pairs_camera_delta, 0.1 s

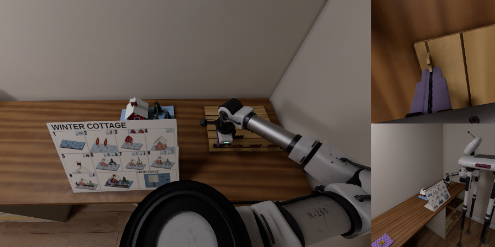R 153 90 704, 0 60 80, -2 -80 60, 2. Base. Head 0 53. Camera 666, 0 -61 -80

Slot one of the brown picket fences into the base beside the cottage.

position x=-15 y=-28 z=-14 rotation rx=+0.0 ry=-3.4 rz=-4.5 grip=-1 | base forward=+0 left=+0 turn_left=+0.0
